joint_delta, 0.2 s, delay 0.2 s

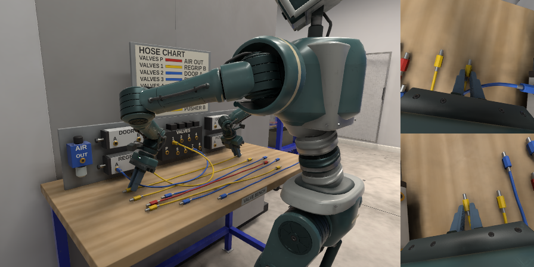R joints 82 28 -117 79 -110 83 -32, 497 -273 19, 1 -50 -87, -100 -1 0, 13. L joints 74 40 -104 82 -120 87 -39, 491 336 19, 0 49 -87, 100 0 0, 13. Torso joints 473. Base. Camera -284 721 397, 72 -66 -21, -68 -73 1

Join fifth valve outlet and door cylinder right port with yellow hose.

R580560504650528565548487 L559571517645524581531487 T503 B500500500
